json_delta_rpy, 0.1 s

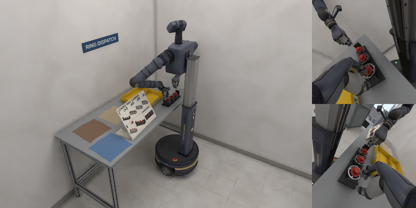R 157 -207 116, 1 0 -100, 6 100 0, 26, tips 15 26 125, 24 67 126, 7 67 125, -10 40 66, -21 39 59. L 135 70 105, 0 0 -100, 0 100 0, 26, tips 15 -26 124, 23 -67 125, 6 -67 125, -10 -40 66, -22 -39 59. Base. Camera -905 1826 1246, 47 -72 -51, -84 -55 0

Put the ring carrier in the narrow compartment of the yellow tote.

{"right": {"position": {"x": -2.7, "y": 0.1, "z": -6.5}}, "left": {"position": {"x": 0.0, "y": 0.2, "z": -2.0}}}
